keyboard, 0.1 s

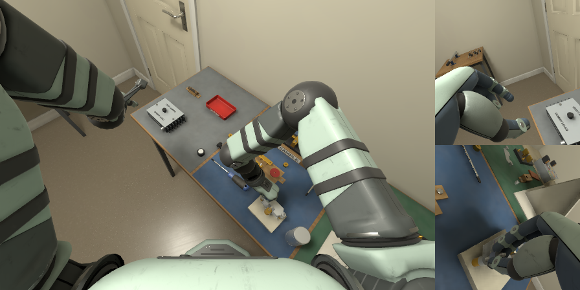R 171 679 211, 3 100 -6, 88 -5 -47, 6, tips 14 26 105, 20 44 105, 6 45 105, -8 36 47. L -262 418 417, 19 83 53, 81 18 -56, 18, tips 13 -18 105, 13 -61 106, 6 -37 62, -9 -34 55. Base. Head 0 58. Camera 747, 0 85 53, 100 0 0

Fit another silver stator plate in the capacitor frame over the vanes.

R> f2 x6
